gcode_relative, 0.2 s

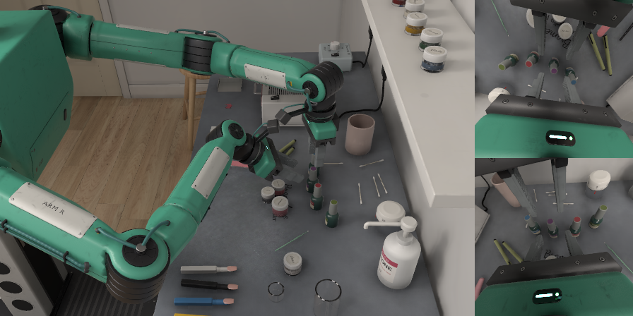R 707 28 82, 76 20 -62, 25 -97 -1, 46. L 757 45 117, -1 1 -100, -25 97 2, 40. Camera 672 -815 842, -9 76 -65, 100 8 -6

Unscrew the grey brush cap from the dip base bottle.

T1 G91 G1 X10.3 Y4.1 Z-21.1
T2 G91 G1 X-0.4 Y-0.5 Z-12.2 A0.0 B0.1 C0.0 S36.0
